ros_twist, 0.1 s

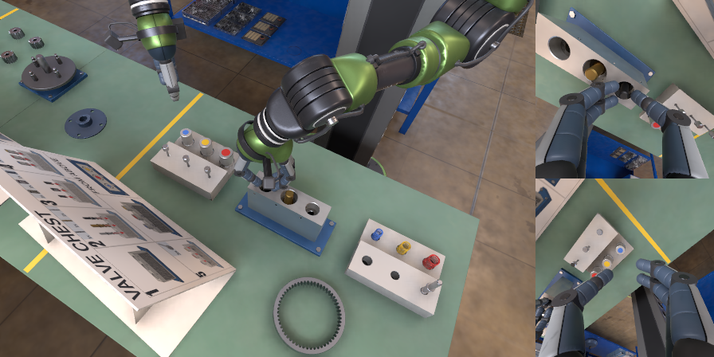R 484 -290 1034, -2 -3 -100, -64 -77 3, 32, tips 0 -25 145, 12 24 147, -12 24 147. L 538 -37 962, -4 4 -100, 50 -86 -6, 16, tips 0 17 145, 12 -16 147, -12 -16 147. Base. Camera 832 112 1490, -48 -24 -84, -50 87 4

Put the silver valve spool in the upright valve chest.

right_twist: {linear: {x: 0.000, y: 0.000, z: 0.000}, angular: {x: 0.00, y: 0.00, z: 0.00}}
right_gripper: {position: 0.032}
right_thumb: {thumb_x: 0.000, thumb_y: 0.000, thumb_z: 0.000}
right_index: {index_x: 0.000, index_y: 0.000, index_z: 0.000}
right_middle: {middle_x: 0.000, middle_y: 0.000, middle_z: 0.000}
left_twist: {linear: {x: 0.006, y: 0.117, z: 0.092}, angular: {x: 0.00, y: 0.00, z: 0.00}}
left_gripper: {position: 0.017}
left_thumb: {thumb_x: 0.000, thumb_y: 0.000, thumb_z: 0.000}
left_index: {index_x: 0.000, index_y: 0.000, index_z: 0.000}
left_middle: {middle_x: 0.000, middle_y: 0.000, middle_z: 0.000}
cmd_vel: {linear: {x: 0.000, y: 0.000}, angular: {z: 0.00}}
